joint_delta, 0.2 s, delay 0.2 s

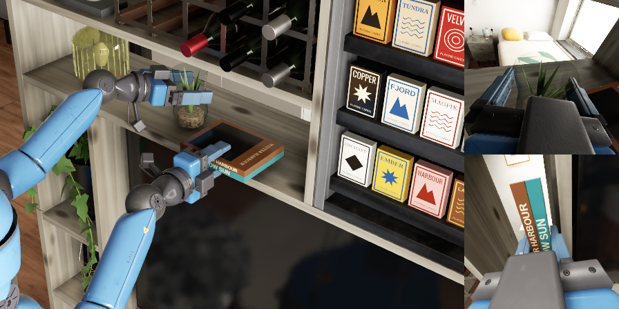R joints -19 25 92 -37 -33 122, 759 -63 1294, 100 0 0, 0 0 -100, 32. L joints -1 49 67 34 -45 -31, 874 106 1350, 89 -41 -21, -42 -91 0, 94. Torso joints 830. Camera -282 -907 2144, 67 52 -53, 63 -78 2

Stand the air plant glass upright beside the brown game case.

R519505501534507382494 L499499501499501500488
